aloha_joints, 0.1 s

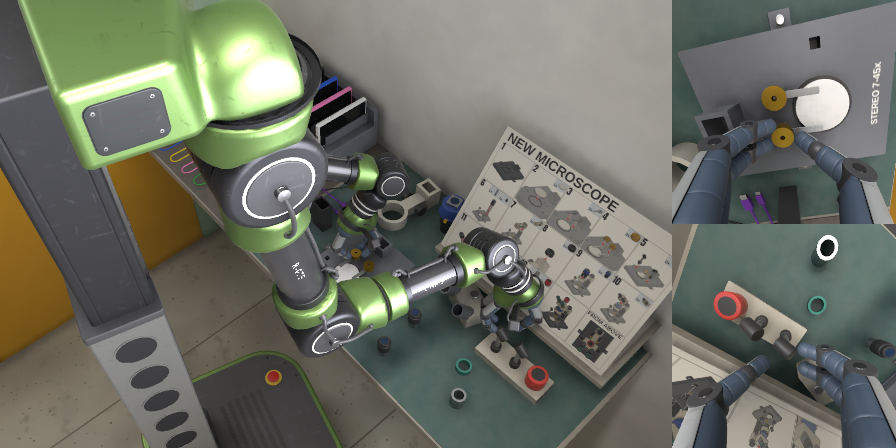R joints -2 4 81 -30 -56 -130, 538 -250 845, 0 0 -100, -79 61 0, 30, tips 0 -24 146, 12 23 147, -12 23 146. L joints -20 7 65 11 -110 17, 383 92 770, 0 0 -100, -100 4 0, 20, tips 0 20 145, 12 -17 146, -12 -18 146. Torso joints 764. Base. Camera -59 -692 1991, 28 56 -78, 89 -45 0
[-0.344, 0.117, 1.132, 0.200, -1.914, 0.305, 0.16, 0.000, 0.020, 0.145, 0.012, -0.017, 0.146, -0.012, -0.018, 0.146, -0.036, 0.066, 1.422, -0.519, -0.977, -2.269, 0.24, 0.000, -0.024, 0.146, 0.012, 0.023, 0.147, -0.012, 0.023, 0.146, 0.764, 0.000, 0.000, 0.000]

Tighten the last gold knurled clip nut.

[-0.330, 0.113, 1.135, 0.242, -1.901, 0.369, 0.17, 0.000, 0.021, 0.145, 0.012, -0.018, 0.146, -0.012, -0.019, 0.146, -0.036, 0.066, 1.421, -0.519, -0.977, -2.269, 0.24, 0.000, -0.024, 0.146, 0.012, 0.024, 0.147, -0.012, 0.023, 0.146, 0.764, 0.000, 0.000, 0.000]
